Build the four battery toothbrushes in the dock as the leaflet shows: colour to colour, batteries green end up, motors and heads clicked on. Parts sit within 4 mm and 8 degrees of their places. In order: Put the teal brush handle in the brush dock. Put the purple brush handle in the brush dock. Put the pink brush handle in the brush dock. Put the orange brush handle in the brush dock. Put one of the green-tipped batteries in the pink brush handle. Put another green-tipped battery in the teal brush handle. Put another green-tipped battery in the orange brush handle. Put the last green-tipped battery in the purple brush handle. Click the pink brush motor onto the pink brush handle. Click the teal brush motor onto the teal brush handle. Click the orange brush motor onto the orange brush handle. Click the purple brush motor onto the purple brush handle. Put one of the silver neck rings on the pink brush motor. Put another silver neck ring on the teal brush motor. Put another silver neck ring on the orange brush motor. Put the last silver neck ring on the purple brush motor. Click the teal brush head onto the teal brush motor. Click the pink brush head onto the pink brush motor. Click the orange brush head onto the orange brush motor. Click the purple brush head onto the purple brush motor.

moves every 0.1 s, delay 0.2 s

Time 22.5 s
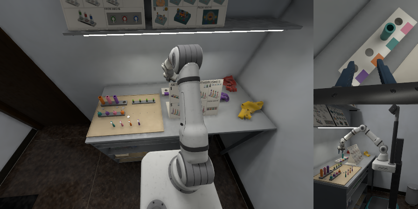C550 R532653438526590535581500441046e526548341

R448501486500486500500
R448501486500487501500
R447501487499487501500
R447500487500486500500
R448500486500486500500
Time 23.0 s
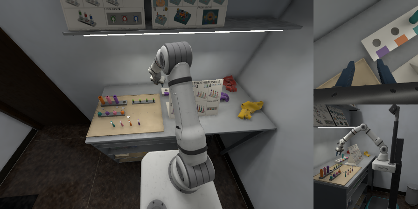C550 R504654431516590541593500464046e515545336

R448501485500486500500
R448501486500486501500
R448501486500486501500
R448501486500486500500
R447501486500487500500
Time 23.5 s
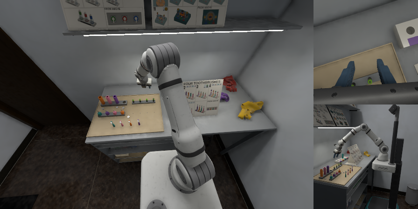C550 R475654424505590544599500489046e504545331

R447501486500487500500
R448501486500486501500
R448501485499486501500
R448500486500487501500
R448500486500487500500
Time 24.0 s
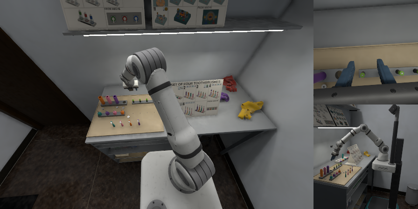C550 R446655416494590543599500515046e492548328

R448501485500488500500
R449501485500488500500
R453501486500488501500
R463500489500491501500
R475500493500494500500
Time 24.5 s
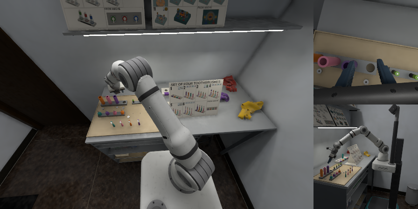C550 R418655409484590541593499537046e481555325

R487500497
hold
R500499500500500501500
hold
R501501500
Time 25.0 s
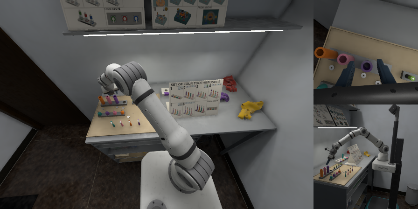C550 R411655407482590540591500542046e478557325

R501508500
R500515500
R500520500
R500521500
R501517500
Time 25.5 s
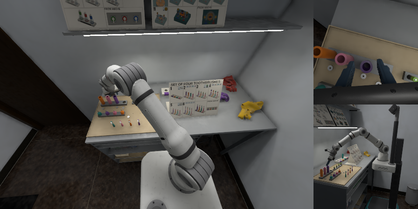C550 R411661407482590540591500542046e477560326

R500511500
R500506499
hold
hold
R501499500500500500460
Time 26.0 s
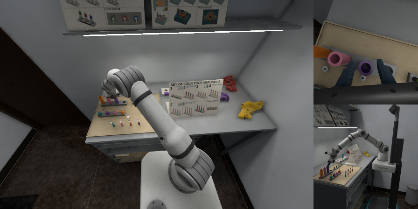C550 R411666407482590540591500542046e476562327

R500499500500500500460
R500500500500500500460
R500500500500500500464
hold
hold
hold
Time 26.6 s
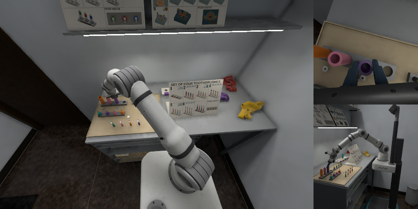C550 R411666407481590540591500542026e476562327

hold
R500490500
R501480500
R502474500
R506473501500501500500
R517477506500504500500
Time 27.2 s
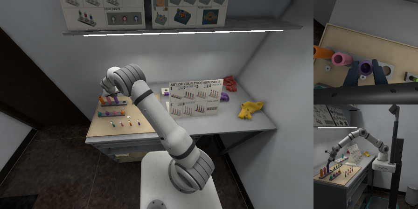C550 R412659407481590540591500542026e477559326

R531484511500508500500
R542493515500511500500
R549499517500513500500
R552501518500514499500
R552501518500515499500
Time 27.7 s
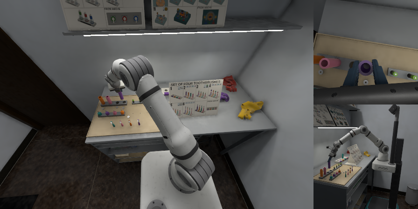C550 R429652413488590542596500527026e486551326

R552502518500515500500
R552502518500515500500
R553501518500515499500
R552501518500515499500
R552501517500515500500
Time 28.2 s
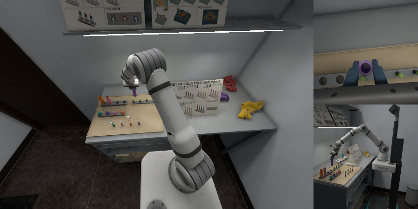C550 R458653423500590544600500500026e497548331

R552501517500515500500
R552501517500515500500
R552502517500515499500
R552501517500515499500
R552501517501515500500
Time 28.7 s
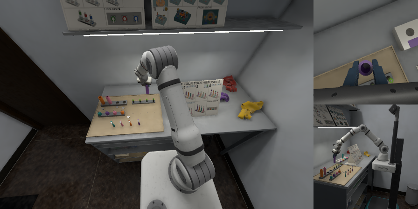C550 R487654432512590542596500472026e507549337

R552502517501514500500
R552501517500514499500
R550501516500515499500
R547501515500514500500
R537501512500510500500
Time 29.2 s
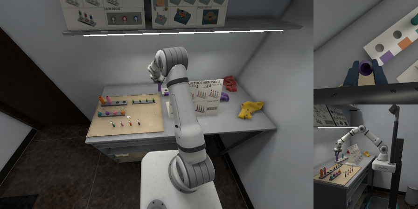C551 R515655441524590537584500446026e518552343

R525500508500507500500
R512500503
hold
R500499500
hold
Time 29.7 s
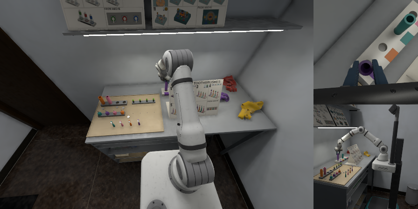C550 R527656445527590534578500437026e523555346

R500501500
R500506500
R500512500
R500516501
R500517500
R500515500
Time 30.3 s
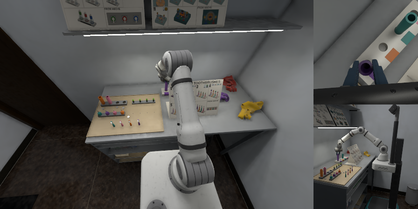C550 R527659445527590534578500437026e523557348

R500512500
R500507500
hold
hold
R500500499500500500520
